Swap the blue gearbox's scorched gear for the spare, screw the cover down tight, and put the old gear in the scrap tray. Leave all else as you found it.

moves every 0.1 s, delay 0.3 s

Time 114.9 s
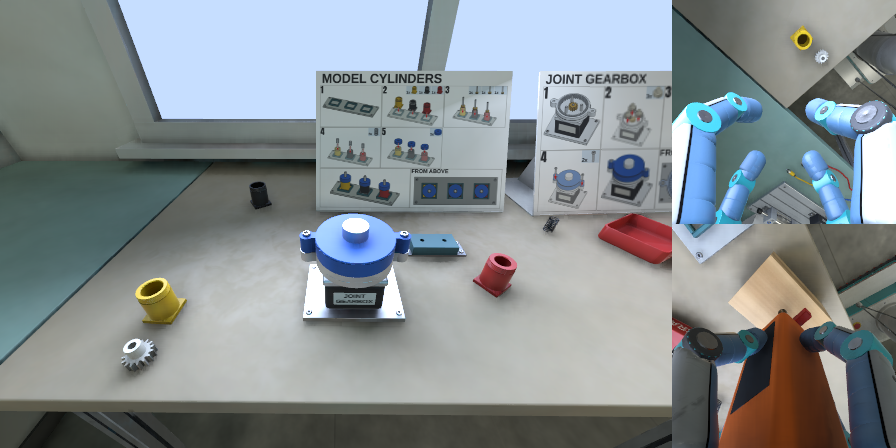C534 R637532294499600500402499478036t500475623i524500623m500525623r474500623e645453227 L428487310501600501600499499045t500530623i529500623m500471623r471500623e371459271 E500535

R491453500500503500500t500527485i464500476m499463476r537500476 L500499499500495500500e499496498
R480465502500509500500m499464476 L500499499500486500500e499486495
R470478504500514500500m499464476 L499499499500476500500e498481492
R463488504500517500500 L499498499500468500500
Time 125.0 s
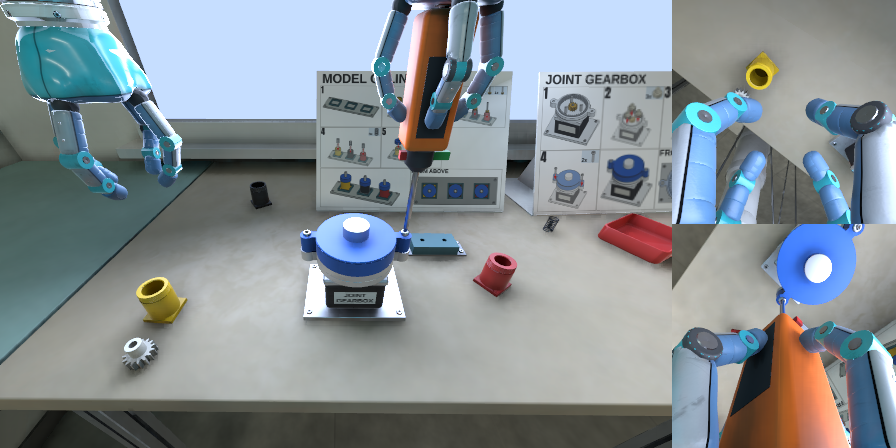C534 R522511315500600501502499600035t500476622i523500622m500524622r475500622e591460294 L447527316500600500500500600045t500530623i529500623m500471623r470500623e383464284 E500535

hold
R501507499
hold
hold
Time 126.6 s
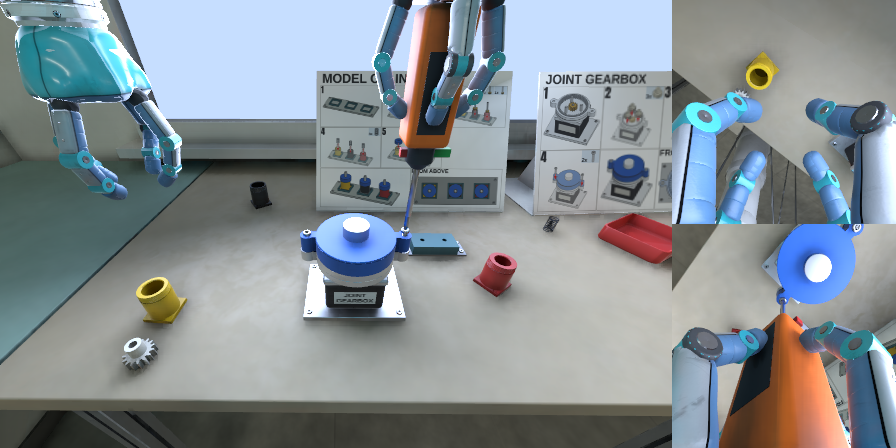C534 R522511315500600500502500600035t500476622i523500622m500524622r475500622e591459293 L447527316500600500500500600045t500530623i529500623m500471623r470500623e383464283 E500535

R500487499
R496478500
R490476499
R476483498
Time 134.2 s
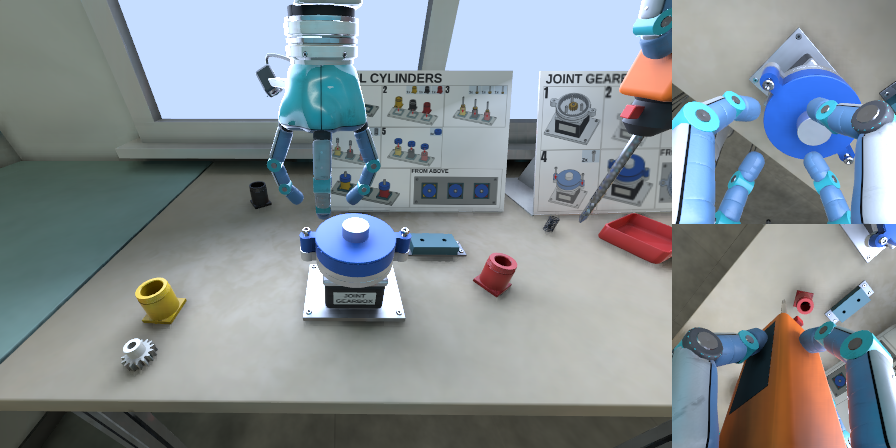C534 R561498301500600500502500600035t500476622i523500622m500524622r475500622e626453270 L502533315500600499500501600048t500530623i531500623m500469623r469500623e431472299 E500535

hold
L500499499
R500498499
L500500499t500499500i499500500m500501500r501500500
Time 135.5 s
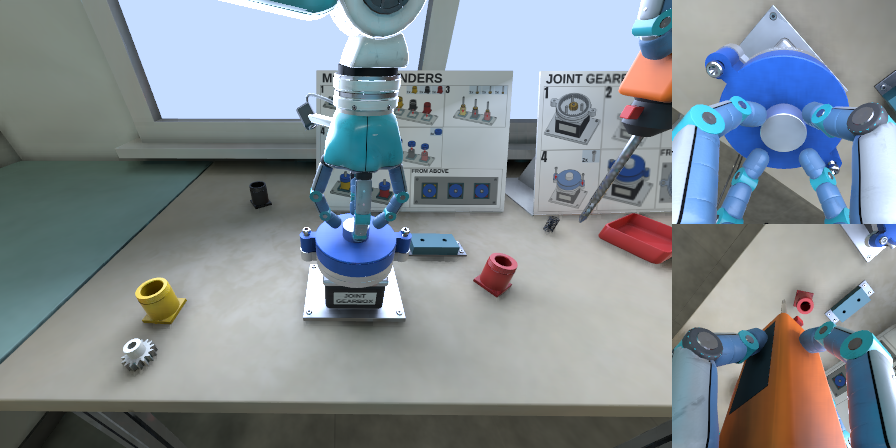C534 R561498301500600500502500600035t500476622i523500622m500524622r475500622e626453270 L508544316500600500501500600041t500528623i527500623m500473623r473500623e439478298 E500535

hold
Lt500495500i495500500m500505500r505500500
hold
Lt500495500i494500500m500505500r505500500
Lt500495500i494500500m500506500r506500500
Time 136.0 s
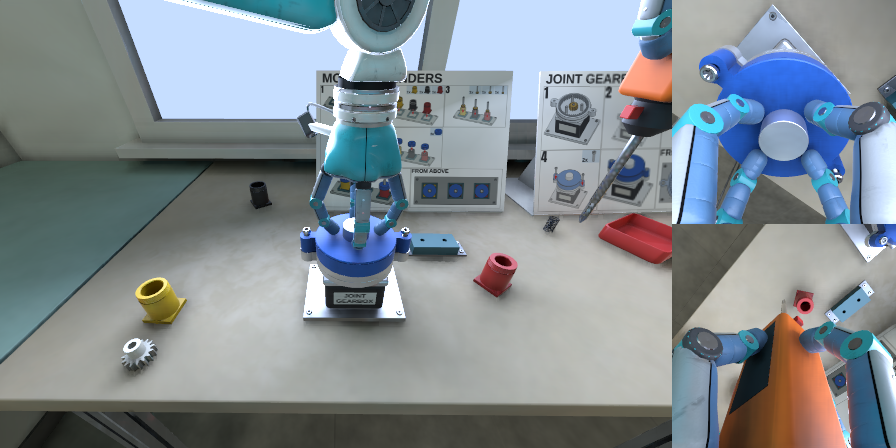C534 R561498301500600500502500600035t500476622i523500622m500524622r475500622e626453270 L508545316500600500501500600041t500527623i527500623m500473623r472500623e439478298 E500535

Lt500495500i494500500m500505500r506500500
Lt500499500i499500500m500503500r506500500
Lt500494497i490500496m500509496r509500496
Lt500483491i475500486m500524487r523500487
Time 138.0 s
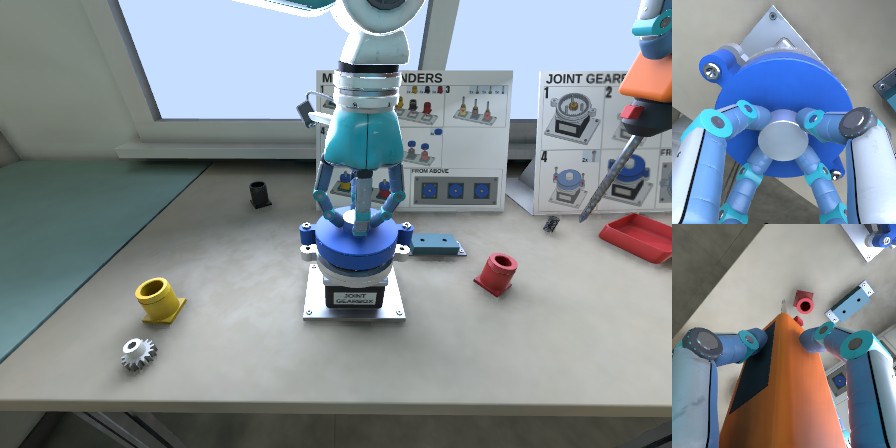C534 R561498301500600500502500600035t500476622i523500622m500524622r475500622e626453270 L508542316500600500501500600027t500520623i521500623m500480623r481500623e438477298 E500535

L494477500
L486472502
L473476505
L459488508
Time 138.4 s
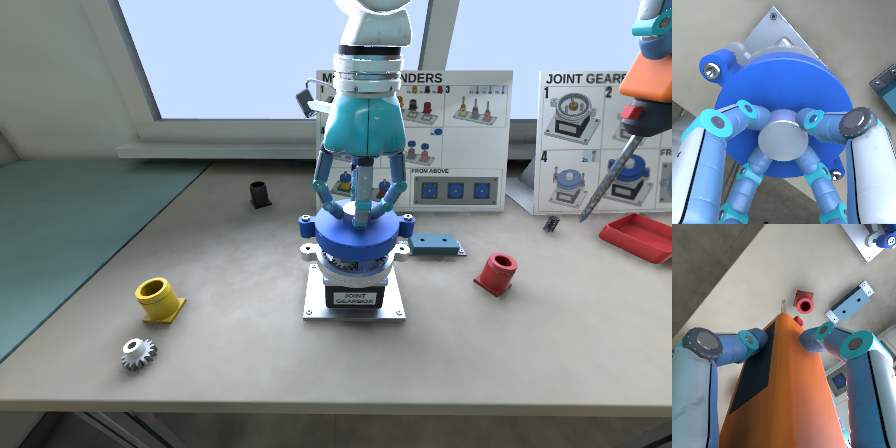C534 R561498301500600500502500600035t500476622i523500622m500524622r475500622e626453270 L507537316500600500501500600026t500520623i521500623m500480623r481500622e437473299 E500535

L450496510m501535475
L448498510m501535475
L449499510m501535475
L450501510m502535475
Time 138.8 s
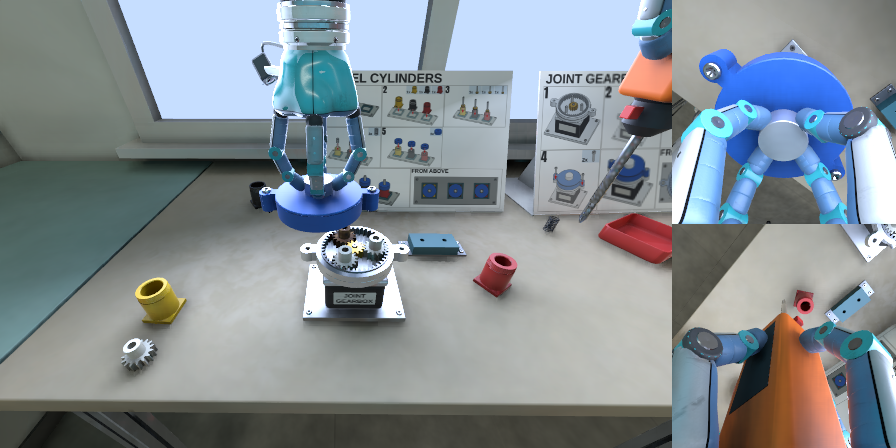C534 R561498301500600500502500600035t500476622i523500622m500524622r475500622e626453270 L491531320500600500501500600026t500520623i521500623m500480623r481500622e422470299 E500535

L454511509m502535475
L461525507499500500500m502535475
L474537504m502535475
L487544502m502535475e497521497
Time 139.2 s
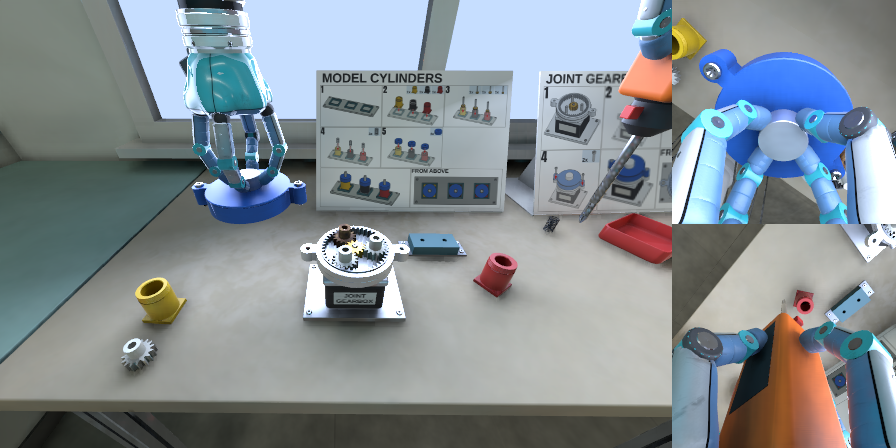C534 R561498301500600500502500600035t500476622i523500622m500524622r475500622e626453270 L469533326500600501501499600026t500520623i521500623m500480623r481500622e404470294 E500535

L497546500m502535475e504521499
L500542499m502535475e507525499
L500534498m502535475e505521498
L500525498m502535475
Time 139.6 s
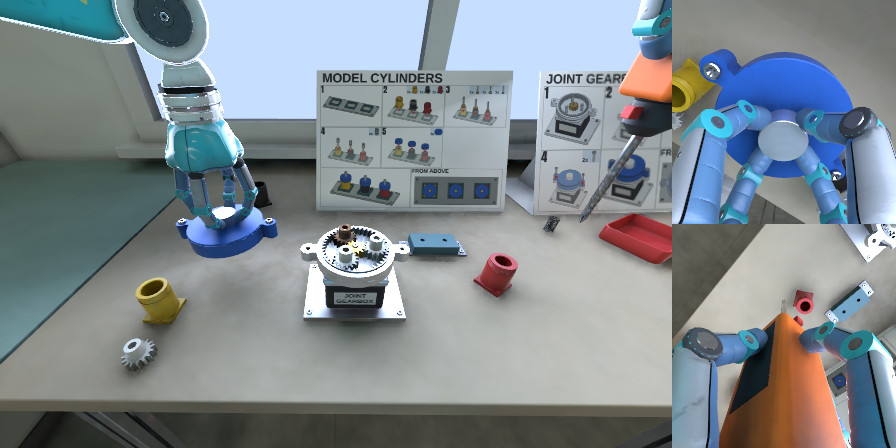C534 R561498301500600500502500600035t500476622i523500622m500524622r475500622e626453270 L462553327500600499501501600026t500520623i521500623m500480623r481500622e401479293 E500535

L500516498m502535475
L500510499m502535475
L500506499i462501472m502535475
Li462501472m502535475
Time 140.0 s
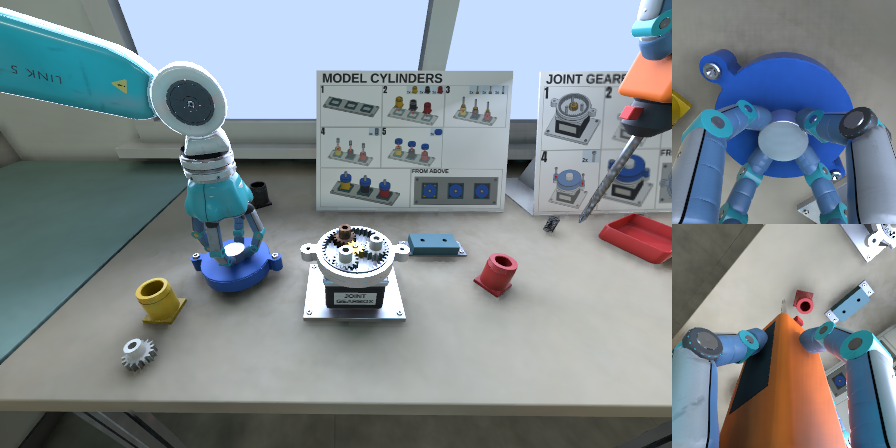C534 R561498301500600500502500600035t500476622i523500622m500524622r475500622e626453270 L462566327500600499501501600026t500520623i521500623m500480623r481500622e403487292 E500535

Li462501472m502535474r534501475
Li462501472m502535474r534501475
Li462501472m503535474r534501475
Lt500486493i478500489m502520490r519500490
L500499499t500499500i499500500m500501500r501500500
Lt500501500i501500500m500499500r499500500
L500499499t500503500i502500500m500498500r498500500
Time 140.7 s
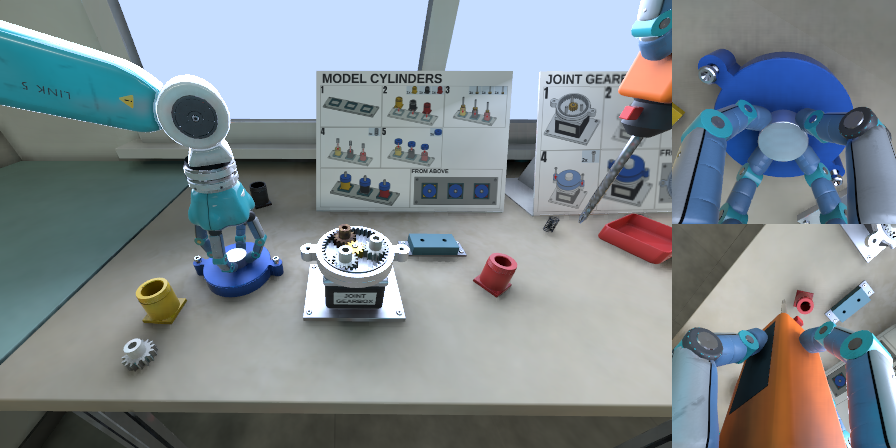C534 R561498301500600500502500600035t500476622i523500622m500524622r475500622e626453270 L462567327500600500501500600029t500521623i522500624m500479623r480500623e404488292 E500535

L500495499t500503500i503500500m500497500r497500500
L500488499t500505500i504500500m500495500r494500500
L500478499i504500500m500495500
L500470498
L500461499
L503454499
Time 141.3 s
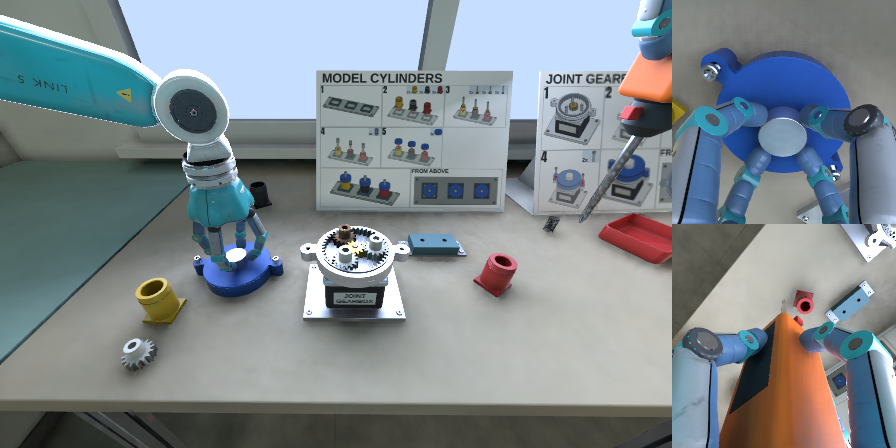C534 R561498301500600500502500600035t500476622i523500622m500524622r475500622e626453270 L462564327500600500501500600037t500526623i526500624m500475623r476500623e403485292 E500535

L512455499
L526464497
L539476495
L546489494
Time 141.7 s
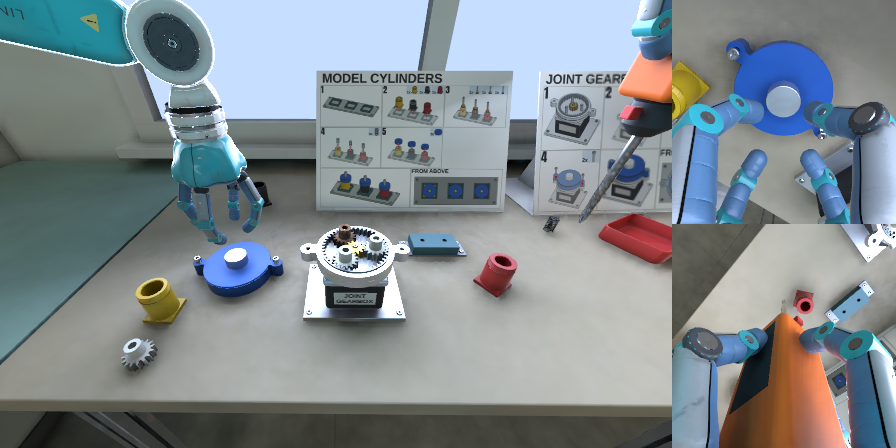C534 R561498301500600500502500600035t500476622i523500622m500524622r475500622e626453270 L463547327500600500501500600042t500527623i528500624m500472623r473500623e402476293 E500535

L549496494
L549498494501500500500
L546498494
L541499494
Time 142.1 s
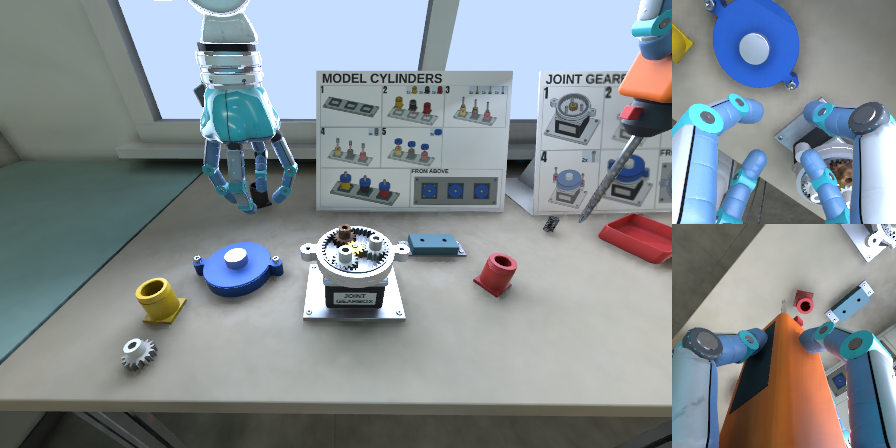C534 R561498301500600500502500600035t500476622i523500622m500524622r475500622e626453270 L480539325500600499501501600042t500527623i528500624m500472623r473500623e417474298 E500535

L532499495
L523498497
L513498498
L505499498
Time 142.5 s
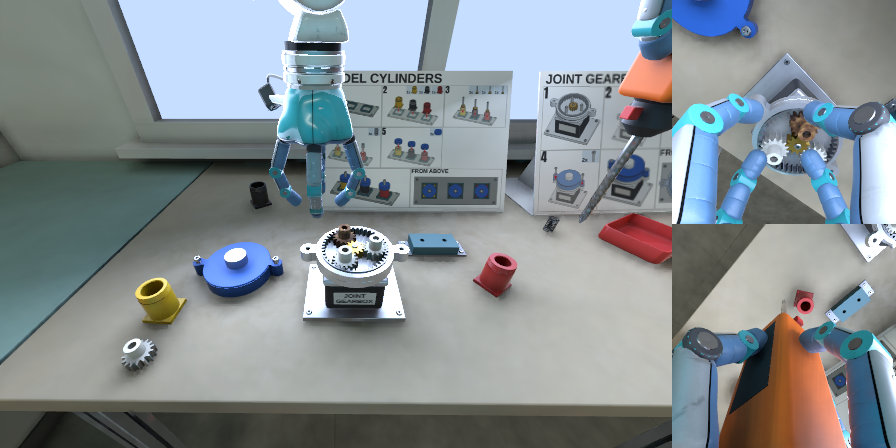C534 R561498301500600500502500600035t500476622i523500622m500524622r475500622e626453270 L500539322500600500501500600042t500527623i528500624m500472623r473500623e433475299 E500535

hold
hold
hold
L500508499t500495500i494500499m500505500r505500500
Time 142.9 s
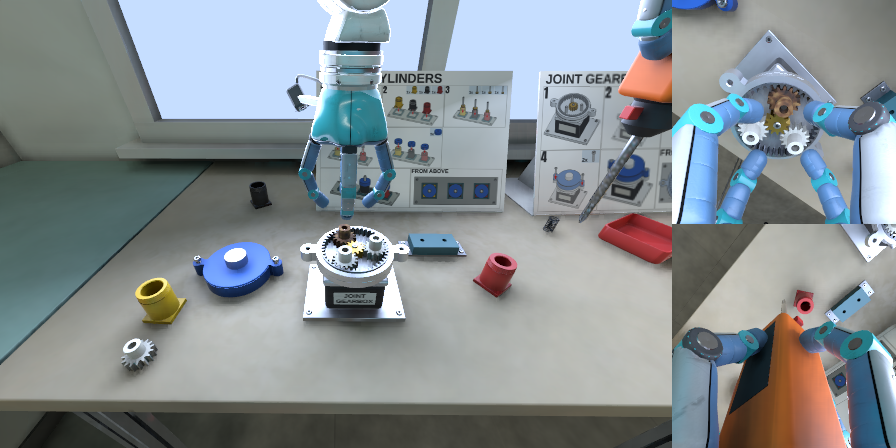C534 R561498301500600500502500600035t500476622i523500622m500524622r475500622e626453270 L505539322500600500501500600042t500527623i528500624m500472623r473500623e437475298 E500535

L499518500
L499520499i494500500m500505500r505500500
L499516499i496500499m500504499r504500499
L500513499t500490496i485500494m500516494r515500494
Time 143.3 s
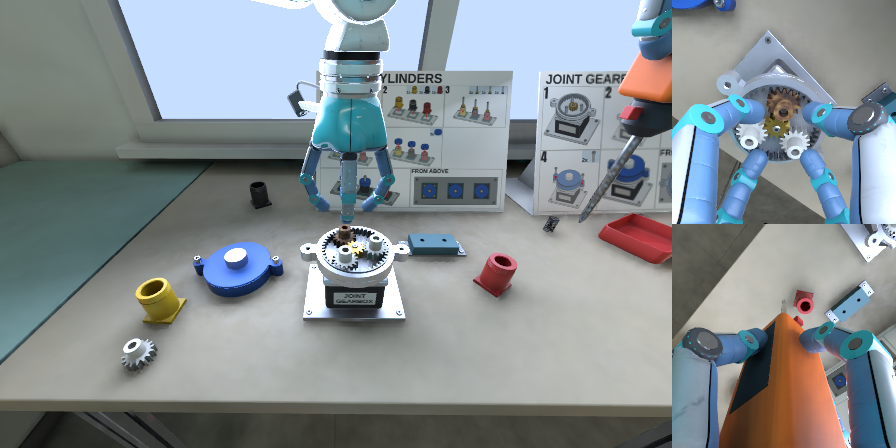C534 R561498301500600500502500600035t500476622i523500622m500524622r475500622e626453270 L504543322500600500501500600036t500524623i525500623m500475623r475500623e437477298 E500535

L500510499t500496499i494500498m500506498r506500498
L500505499t500490496i486500494m500514494r514500494
Lt500504502i506500503m500494503r494500503
Li507500503m500493503
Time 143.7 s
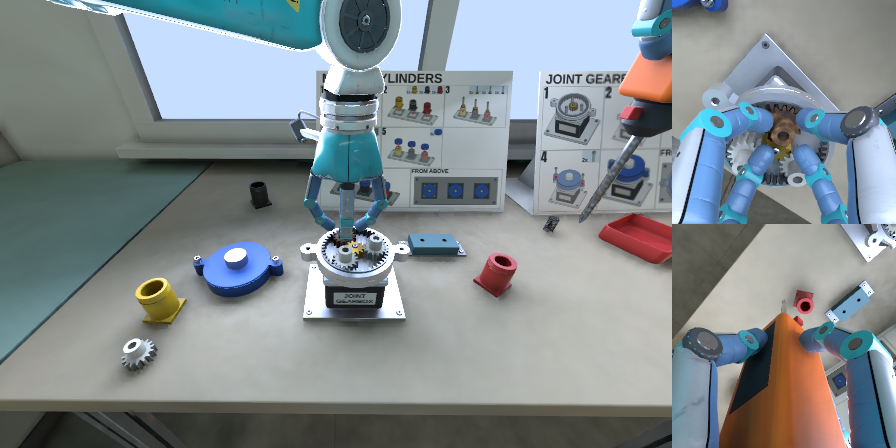C534 R561498301500600500502500600035t500476622i523500622m500524622r475500622e626453270 L504549322500600500501500600018t500517621i515500620m500486620r486500620e437481298 E500535

Lt500506503i509500504m500491504r491500504
Lt500498501i500500502m500500502r500500502
Rr537500475 Li496500501m500504501r504500501
Lt500495500
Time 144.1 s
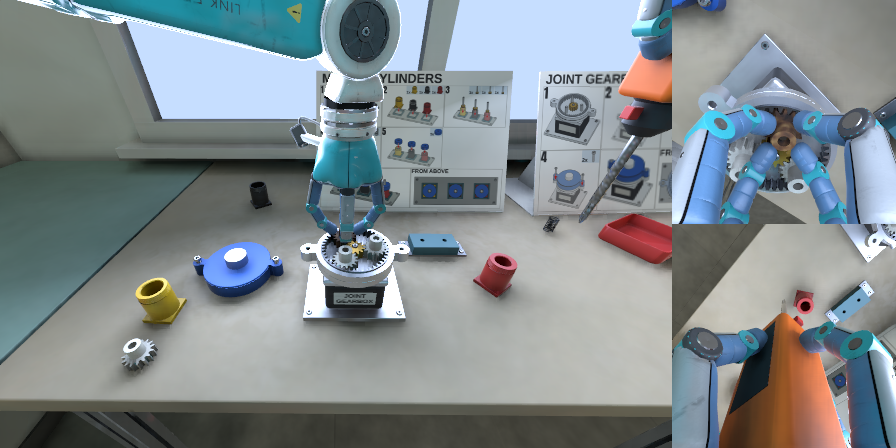C534 R561498301500600500502500600035t500476622i523500622m500524622r475500622e626453270 L504550322500600500501500600026t500520623i519500623m500481623r481500623e438481298 E500535

Lt500495500i494500499m500506499r506500499
Lt500495500i494500499m500506499r506500499
Lt500495500i494500499m500506499r506500499
Lt500499500i497500500m500501500r505500500
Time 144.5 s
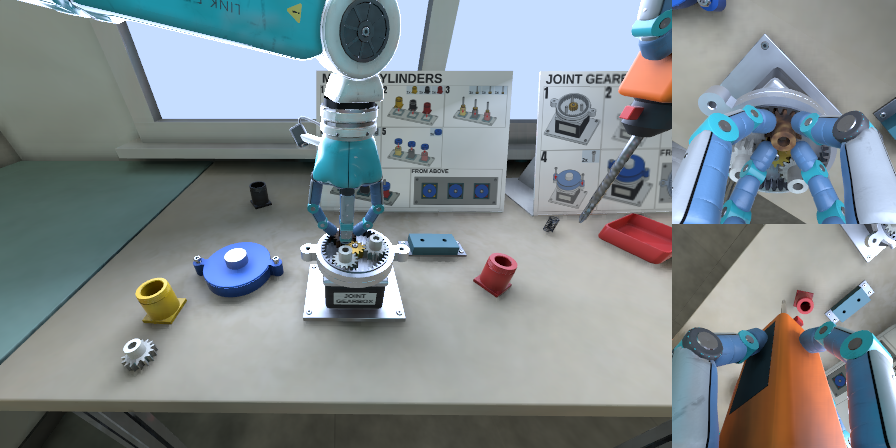C534 R561498301500600500502500600035t500476622i523500622m500524622r475500622e626453270 L504550322500600500501500600017t500515623i516500624m500484624r485500624e438481298 E500535

Lt500497498i495500497m500505497r504500497
Lt500494496i490500494m500510494r509500494
Lt500491495i486500492m500514492r513500492
Li487500493m500513493
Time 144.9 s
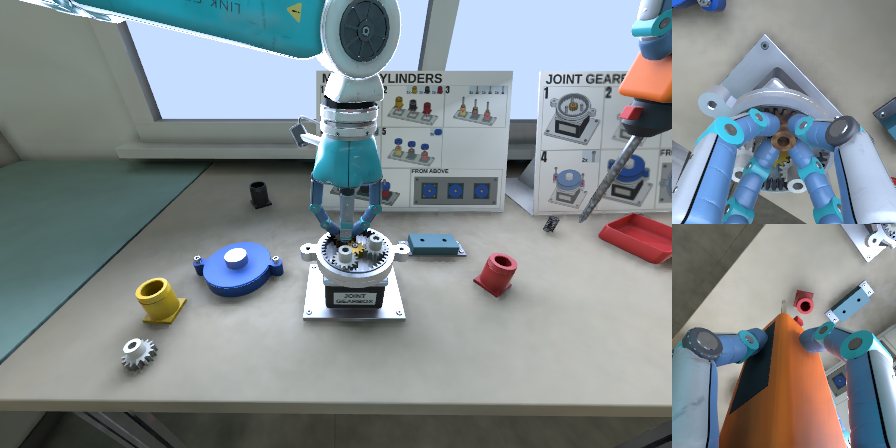C534 R561498301500600500502500600035t500476622i523500622m500524622r475500622e626453270 L504550322500600500501500600013t500513623i513500624m500486624r487500624e438481298 E500535

Lm500512494
hold
Lr512500494
L500497499
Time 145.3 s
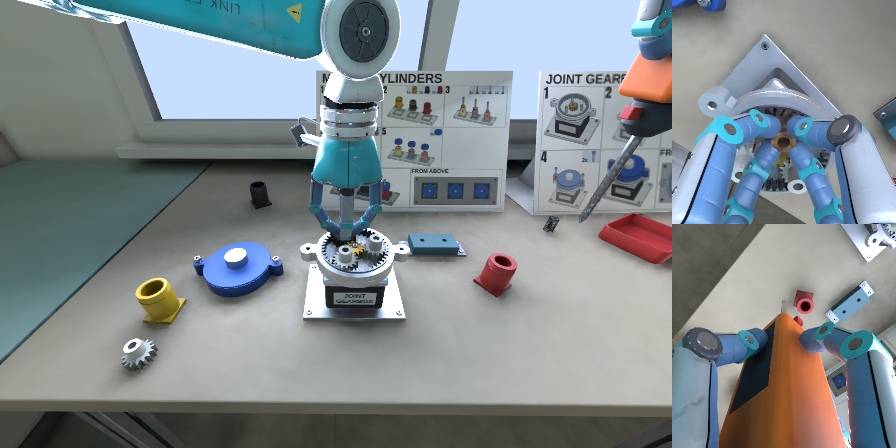C534 R561498301500600500502500600035t500476622i523500622m500524622r475500622e626453270 L504550322500600500501500600011t500512623i512500623m500488622r488500622e438481298 E500535

L500491499
L500483499
L500478499
L498476497
L489476488
L477479478
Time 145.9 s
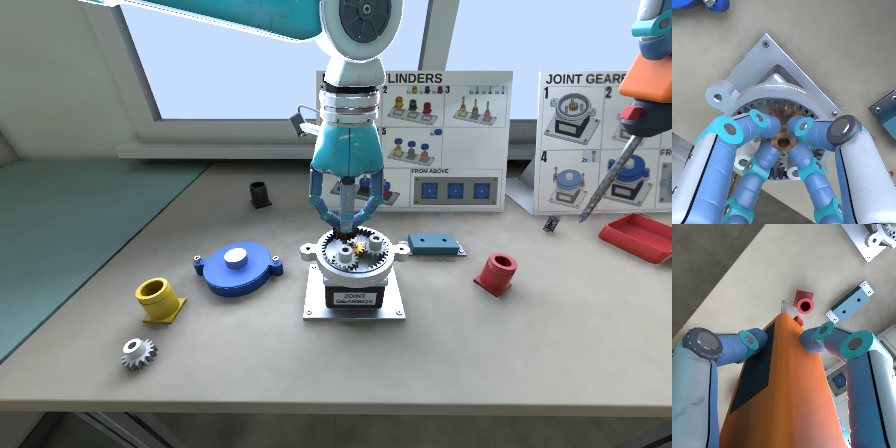C534 R561498301500600500502500600035t500476622i523500622m500524622r475500622e626453270 L504544322500600500501500600011t500512623i512500623m500488622r488500622e437478298 E500535

L468488469
L464496464
L462500463
L463502464
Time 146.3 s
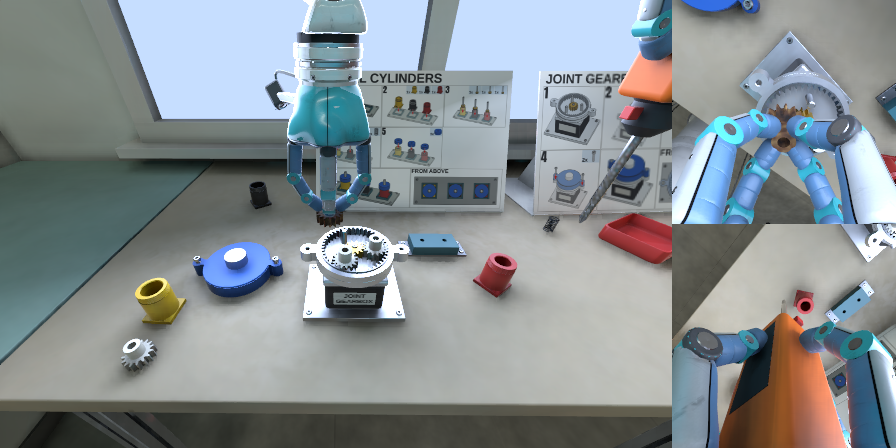C534 R561498301500600500502500600035t500476622i523500622m500524622r475500622e626453270 L496536314500600501501499600011t500512623i512500623m500488622r488500622e425473299 E500535

L466513466
L472525471
L482537481e486521493
L491545491499500500500e497526495
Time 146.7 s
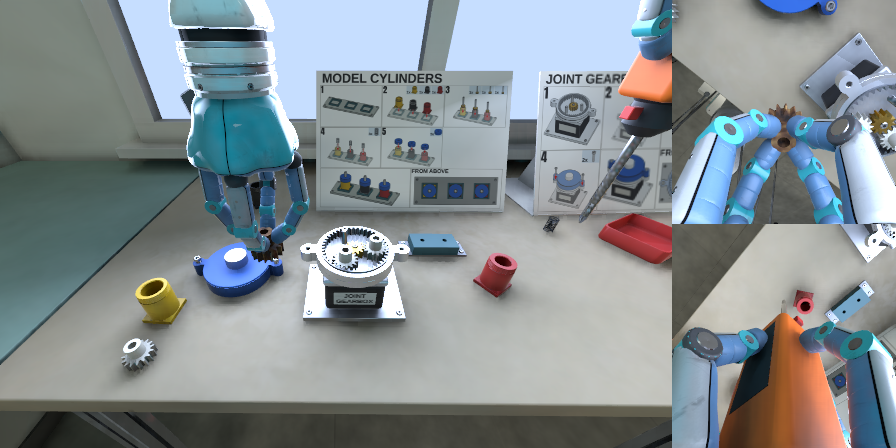C534 R561498301500600500502500600035t500476622i523500622m500524622r475500622e626453270 L480539299500600501501499600011t500512623i512500623m500488622r488500622e408474296 E500535

L497545496e503525497
L499539498e505524497
Re500497499 L500529499500501500500
L500520499
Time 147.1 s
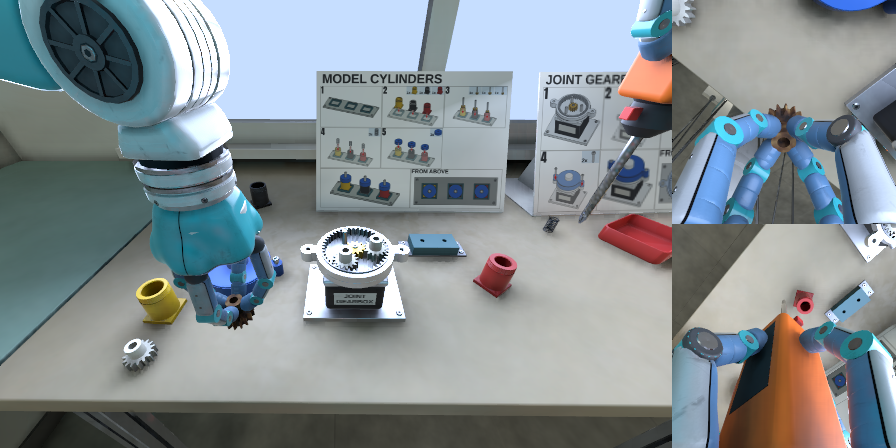C534 R561499301500600500502500600035t500476622i523500622m500524622r475500622e626453270 L474558294500600500501500600011t500512623i512500623m500488622r488500622e405484293 E500535

L500513499
L500510499
hold
L500500499
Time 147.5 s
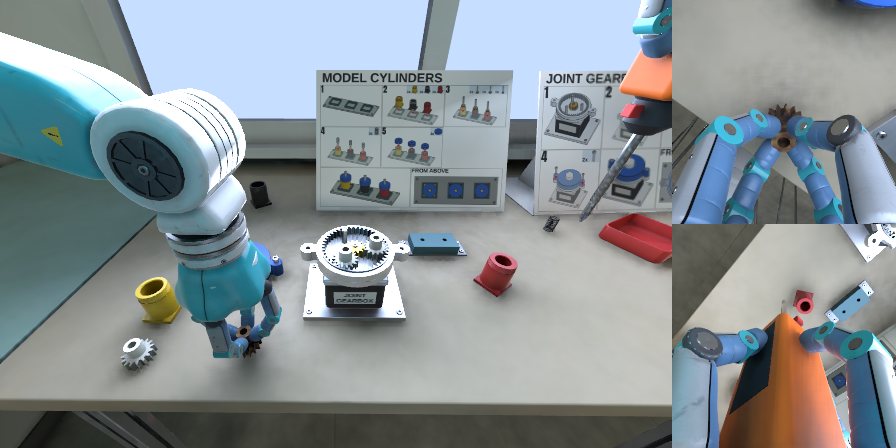C534 R561498301500600500502500600035t500476622i523500622m500524622r475500622e626452270 L474568294500600500502500600011t500512623i512500623m500488622r488500622e406490292 E500535

hold
hold
Lt500496498i494500497m500506497r506500497
Lt500499500i499500500m500501500r501500500
L500498499t500502500i501500500m500498500r498500500
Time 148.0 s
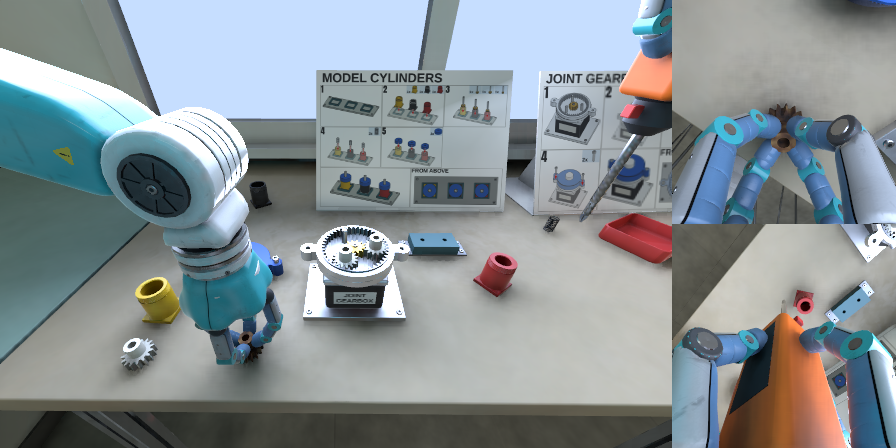C534 R561498301500600500502500600035t500476622i523500622m500524622r475500622e626452270 L474570294500600500502500600012t500513623i513500623m500487623r488500623e406491292 E500535

Lt500503500i503500500m500497500r497500500
Lt500504500i504500500m500496500r496500500
Lt500507500i507500500m500493500r493500500
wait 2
Lt500502500r497500500
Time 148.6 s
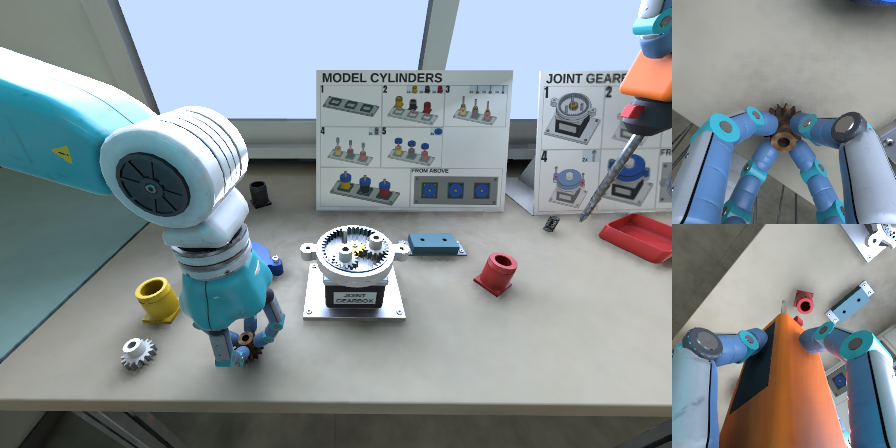C534 R561498301500600500502500600035t500476622i523500622m500524622r475500622e626452270 L474570294500600500502500600021t500517623i517500623m500483623r483500623e406491292 E500535

hold
Li501500500
hold
L500494499
L500486499
L498478500
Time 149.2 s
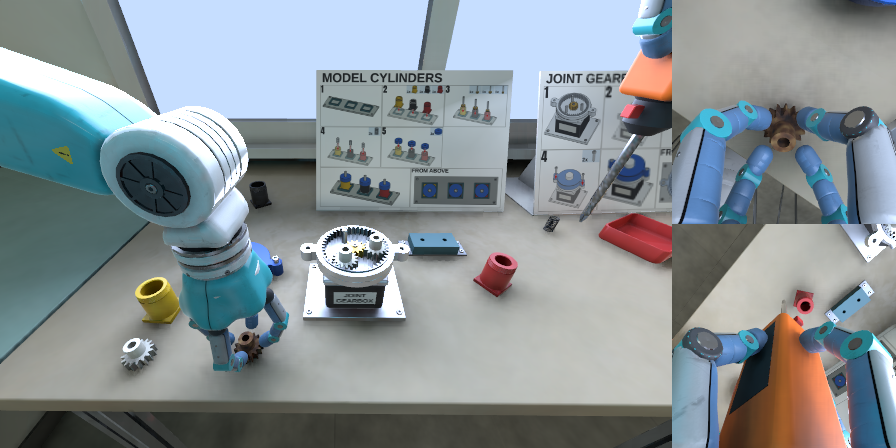C534 R561498301500600500502500600035t500476622i523500622m500524622r475500622e626452270 L474570294500600500502500600029t500521623i521500623m500479623r478500623e406491292 E500535

L495471499500502500500
L487474496500507500500
L476486494500513500500
L468495493500517500500
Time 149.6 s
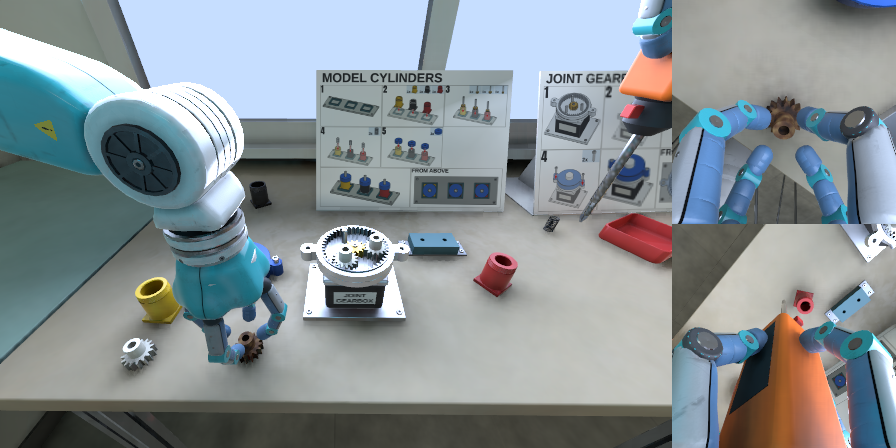C534 R561498301500600500502500600035t500476622i523500622m500524622r475500622e626452270 L474563294500600500502500600029t500521623i522500623m500479623r478500623e404486293 E500535

L465498492500518500500
L465499492500519500500e470487485
L465499492499519500500e472485484
L467498492499517500500
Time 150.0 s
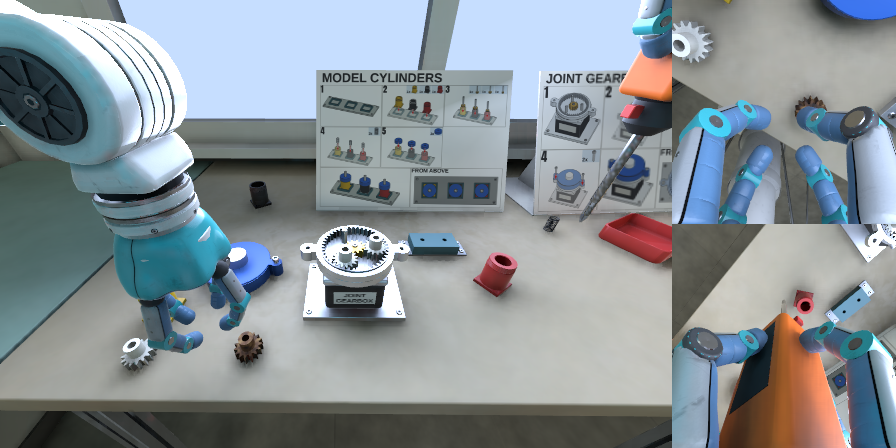C534 R561498301500600500502500600035t500476622i523500622m500524622r475500622e626452270 L463558292500600500523500597029t500522623i522500623m500479623r478500623e392480288 E500535

L471499493500515500500
L477499494500513500500
L483499496500509500500
L490499498500505500500
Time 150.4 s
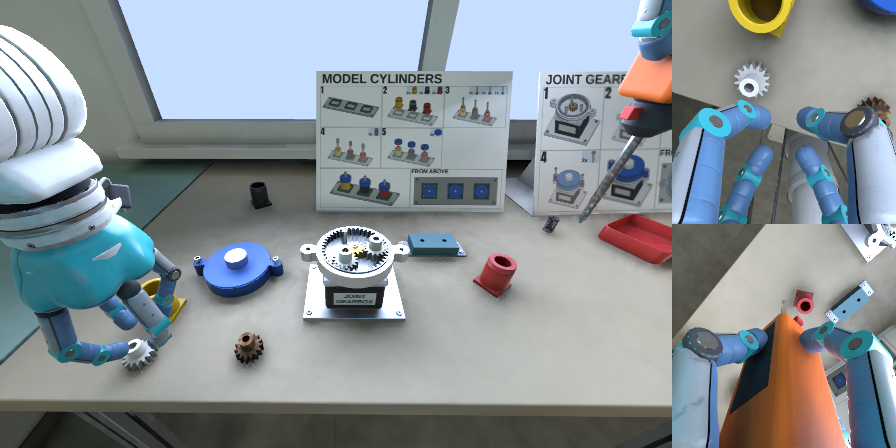C534 R561499301500600500502500600035t500476622i523500622m500524622r475500622e626452270 L448558290500600500548500588029t500522623i522500623m500479623r478500623e381475281 E500535

L496499498
L499498499500501500500
hold
hold
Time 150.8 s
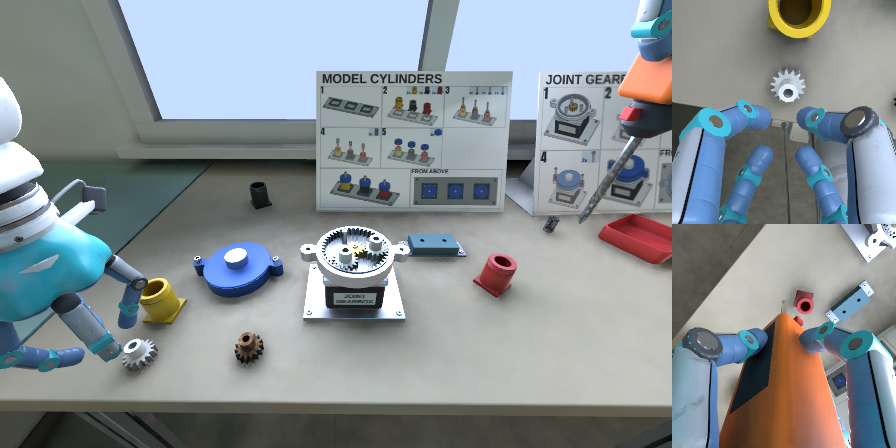C534 R561499301500600500502500600035t500476622i523500622m500524622r475500622e626452270 L441558288500600500558500581029t500522623i522500623m500479623r478500623e377473278 E500535

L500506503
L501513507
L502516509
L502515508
